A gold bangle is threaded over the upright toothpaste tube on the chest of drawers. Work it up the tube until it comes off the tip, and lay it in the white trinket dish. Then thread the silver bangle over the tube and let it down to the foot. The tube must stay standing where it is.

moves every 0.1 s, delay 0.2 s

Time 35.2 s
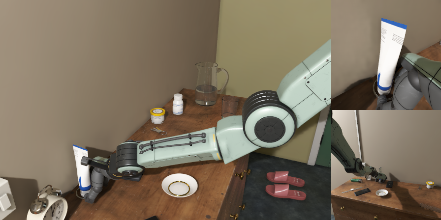C525 R441651425451587491481500598028t522524634i521588634m508553578r487550569e554566384

Rt500498497i500502497m500499512r500497510
Rt500498498i499503500
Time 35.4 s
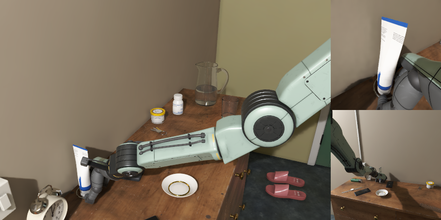C525 R441651425451587491481500598027t521524633i522588634m508553578r487551570e554566384

Rt500500499i500501500m500500508r500498507
R500498500t499496504i499504504m500501503r500500503
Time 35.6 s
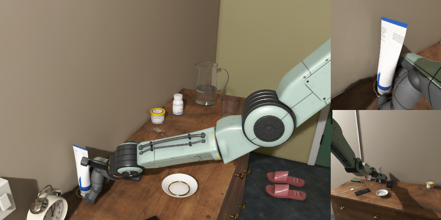C525 R441651425451587491481500598029t521523631i522589632m508552587r487548577e554566384

R500494500t497493510i499503507
R500490500t498490514i498510514
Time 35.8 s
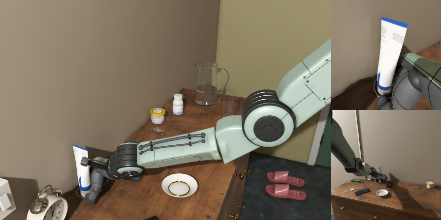C525 R441650425451587491481500598032t520521633i521592635m508553589r487548579e555566384

R501488500t500491513i499507513
R504489501t504492508i500505508
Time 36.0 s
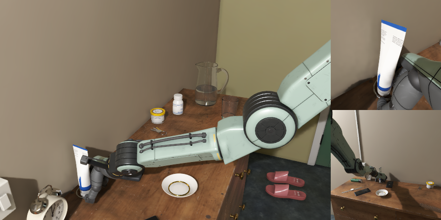C525 R441648425451587491481500598039t519516641i520595641m508553589r487548580e556568383

R507490501t503495503i500505503
R510487502t502497501
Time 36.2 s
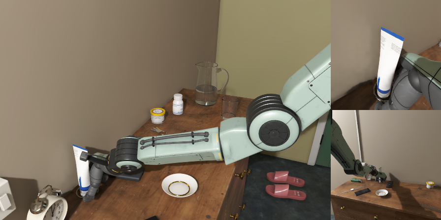C525 R442646425451587491481500598047t520510648i519601649m508553590r487548580e558569383

R515483503t501499500
R519478504t500499500
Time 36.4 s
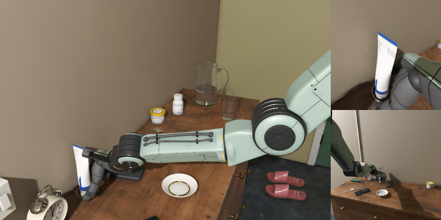C525 R445642425451587491481500598052t522508649i519604650m508553590r487548580e562572382

R522475504500500499500t497500500
R524473504500500498500t497500500
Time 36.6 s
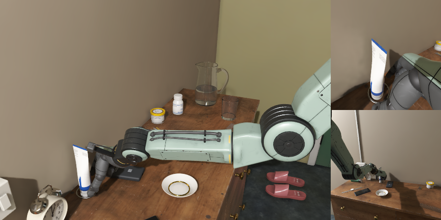C525 R450637426451587491481500598052t522508649i519605650m508553590r487548580e568576382

R525471505500500497500t498500500
R526471506501500497500
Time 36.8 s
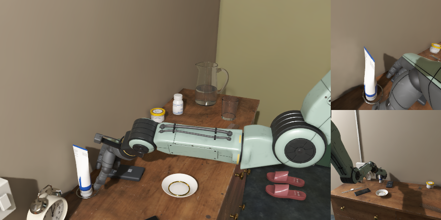C525 R455630427453588491481500598052t520508649i519605650m508553590r487548580e574579381

R526471506501500497500
R524474505500500497500
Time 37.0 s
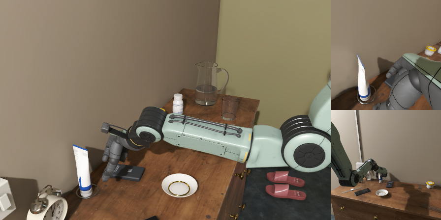C525 R460625428454588492481500598052t519508649i519605650m508553590r487548580e578581381

R518480504500500498500
R512488502
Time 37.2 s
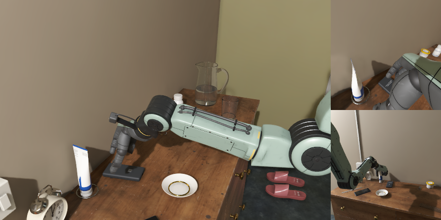C525 R467618430456589492481500598052t519508649i519605650m508553590r487548580e582582380

R505494501500500499500
hold
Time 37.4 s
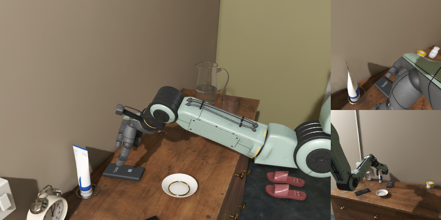C525 R469616430456590492481500598052t519508649i519605650m508553590r487548580e584583380

hold
hold
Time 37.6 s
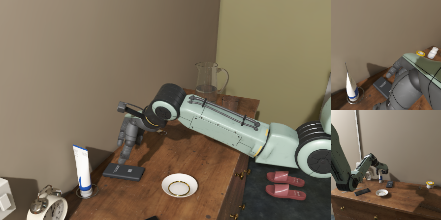C525 R469616430457590492481500598052t519508649i519605650m508553590r487548580e584583380

hold
hold
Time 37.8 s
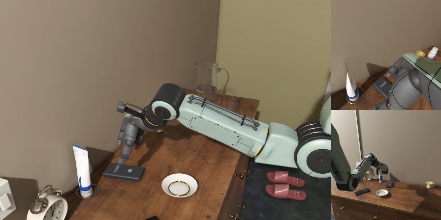C525 R469616430457590492481500598052t519508649i519605650m508553590r487548580e584583380

hold
hold
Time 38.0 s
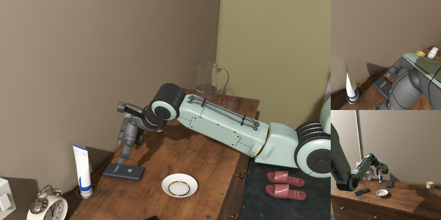C525 R469616430457590492481500598052t519508649i519605650m508553590r487548580e584583380

hold
hold
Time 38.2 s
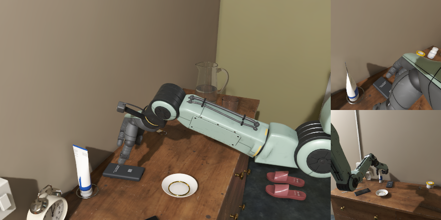C525 R469616430457590492481500598052t519508649i519605650m508553590r487548580e584583380

hold
hold
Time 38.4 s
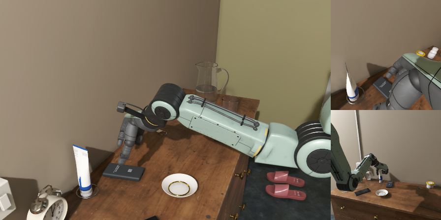C525 R469616430457590492481500598052t519508649i519605650m508553590r487548580e584583380

done
